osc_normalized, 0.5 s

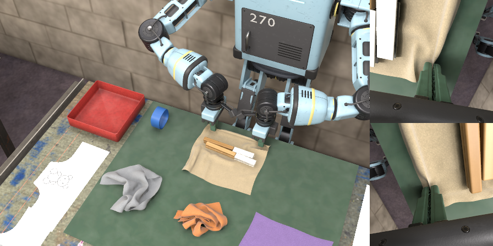R 394 -102 875, 0 1 -100, 100 -2 0, 2. L 391 82 874, -1 1 -100, -100 0 1, 2. Base. Camera 1405 322 2158, -58 -31 -75, -44 90 -3

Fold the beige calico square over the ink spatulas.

[0.072, -0.002, 0.125, 0.006, 0.094, 0.003, 1.00, 0.075, -0.001, 0.124, 0.000, 0.083, -0.001, 1.00, 0.000, 0.000, 0.000]
